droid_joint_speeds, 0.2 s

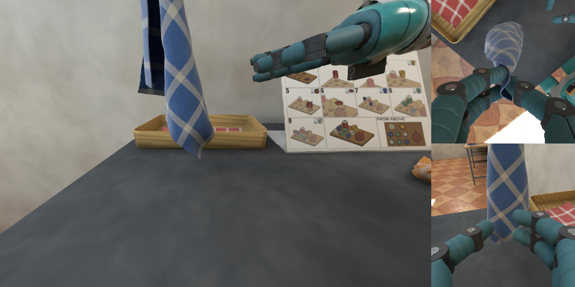R joints 73 90 -59 131 164 -19 7, 416 -68 997, 16 95 -26, 99 -17 0, 20, tips 0 -19 146, 12 18 146, -12 18 147. L joints 162 54 -102 81 -43 100 -81, 446 82 1212, 0 -1 -100, -74 -67 0, 0, tips 0 9 147, 12 -4 147, -12 -4 148. Torso joints 411. Base. Head 0 23. Camera 192 0 976, 92 0 -39, 0 -100 0

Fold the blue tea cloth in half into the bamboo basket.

[0.01, 0.01, 0.01, 0.01, 0.00, 0.00, 0.01, 0.84, 0.000, 0.000, 0.000, 0.000, 0.000, 0.000, 0.000, 0.000, 0.000, -0.01, -0.02, 0.03, -0.04, 0.00, 0.04, 0.64, 1.00, 0.000, 0.000, 0.000, 0.000, 0.000, 0.000, 0.000, 0.000, 0.000, -0.003, 0.000, 0.000, 0.00, 0.00, 0.00]
